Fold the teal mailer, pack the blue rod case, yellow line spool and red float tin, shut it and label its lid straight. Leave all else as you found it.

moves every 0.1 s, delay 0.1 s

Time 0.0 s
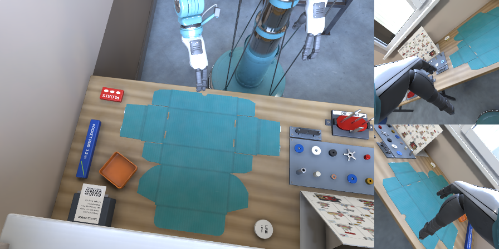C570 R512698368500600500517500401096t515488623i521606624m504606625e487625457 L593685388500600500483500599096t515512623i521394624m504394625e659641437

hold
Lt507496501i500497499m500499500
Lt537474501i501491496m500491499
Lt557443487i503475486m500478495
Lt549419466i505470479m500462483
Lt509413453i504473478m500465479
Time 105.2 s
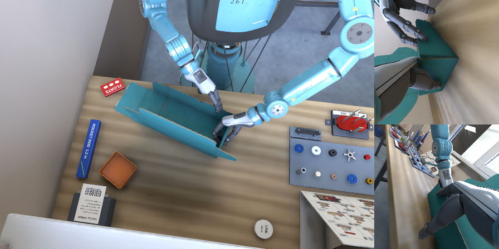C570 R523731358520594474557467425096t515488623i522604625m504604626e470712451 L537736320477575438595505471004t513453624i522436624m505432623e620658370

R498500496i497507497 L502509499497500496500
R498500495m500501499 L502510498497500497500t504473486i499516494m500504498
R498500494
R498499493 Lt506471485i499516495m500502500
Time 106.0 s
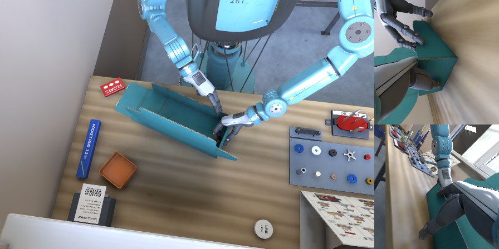C570 R523731357521594474558467425096t515488623i523604625m505606625e468712449 L537737320480575436596501471004t512452624i521435624m505432623e619657370

R498500496m500501500
Ri495508496
R498499495
R498493496i494508496
R496485495
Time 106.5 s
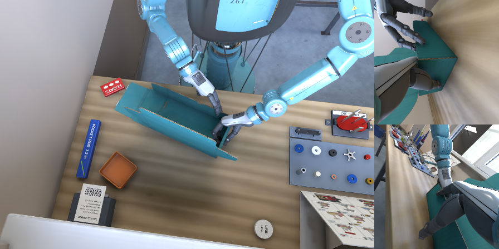C570 R523731357521594474558467425096t515488623i522604625m504606625e468712448 L537737320480575436596501471004t512452624i521435624m505432623e619657370

R488476492504500497500 L501506499498501501500
R479470487508497495500i494510495 L502504499499500502500
R473469485513496495500i496508496 L509504500499499502500
R472471488516495497500i501499500 L518504500498497501500
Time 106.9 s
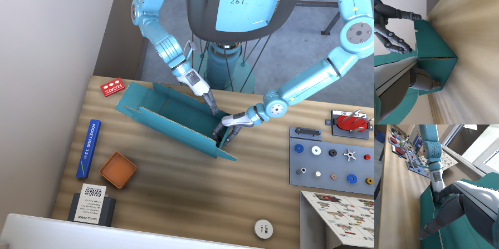C570 R517721353525595483559471425096t515488623i517609623m504607625e463712440 L537737320479575437596502471004t513452624i521435624m505431624e619657370

R468477490516496498500i502497501e475486461 L526504499498494500500
R464485492515499497500i502498501e479486475 L531504498498492500500
R460493493512503497500i503501500e481488491 L534504499498492500500
R456499493508505499500e483489500 L536504499499491500500
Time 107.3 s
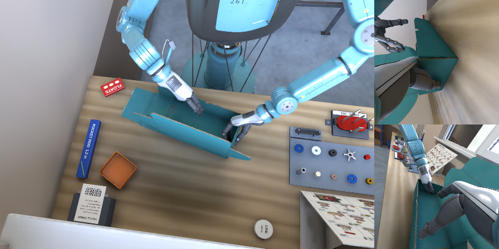C570 R503713351529595505561485422096t515488623i519603625m504607625e452707424 L547737320484574435598503480004t513452624i522435624m505431624e630662374

R455505490504507500500e487491505 L537504499499491500500
R456508486501507500500e491494505 L538504499498490500500
R461511479499508500500 L538504499498490499500i499517494m500504499
R468513472498510501500 L537504499499490499500
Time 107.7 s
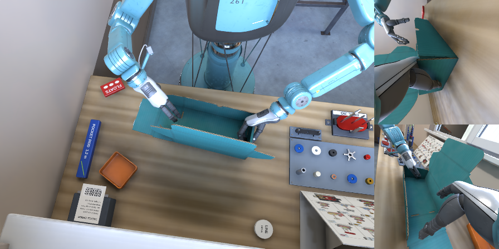C570 R485715346531595506553488416096t515488623i521605624m504607625e446703425 L562737320493574434600503493004t513452624i522435624m505431624e643669381

R479516463498511502500 L534504499499491500500
R489518457498512503500 L532504499498492500500
R502518455499513503500 L528504499498493499500
R513517458499515503500 L523504499499494499500
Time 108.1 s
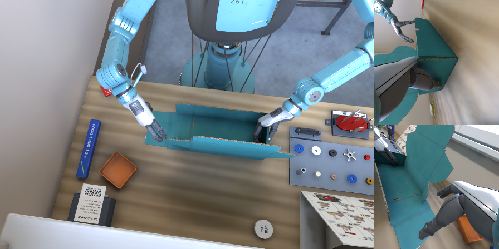C570 R477721330530596500539487409096t515488623i521605624m504607625e447703419 L575737320501574433600504505004t513452624i522435624m505431624e653673388

R519516470499517502500e527514486 L515504499
R520514483499518501500
R514508493499513501500
hold
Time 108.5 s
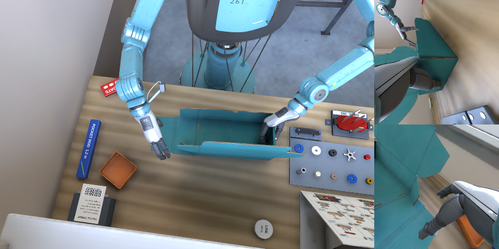C570 R483727319527596494520488403096t515488623i521605624m504607625e457708413 L579737320504575434600504509004t513452624i522435624m505431624e656673391

hold
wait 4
R501501499
hold
hold
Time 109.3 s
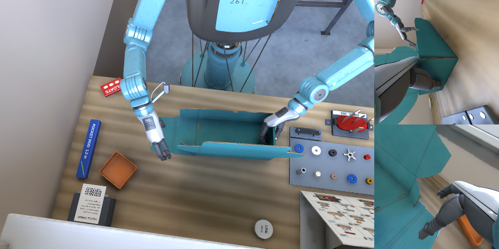C570 R484728319526596492516487402096t515488623i521605624m504607625e459709413 L579737320504575433599503509004t513452624i522435624m505431624e656673391

R500500500
hold
R505503499499503497500t500505501i500495501m500494500
R515508497498509493500t500511501i500489501m500489500
R524511495498512490500t500513501i500487500m500488500
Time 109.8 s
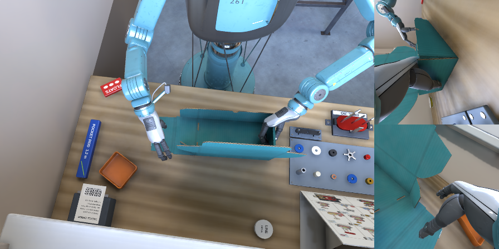C570 R486729318529595490512486402096t515491624i521601625m504603625e460709414 L579737320504575433599503510004t513452624i522435624m505431624e656673391

R528512491497512488500t500513500i500489500m500488500
R529512489496511488500t500511500i500490500m500488500
R531511489495510488500t500509500i500495500m500497500e527508507 L502504499
R532509491494509489500t500503500i500499500m500499500e517505509
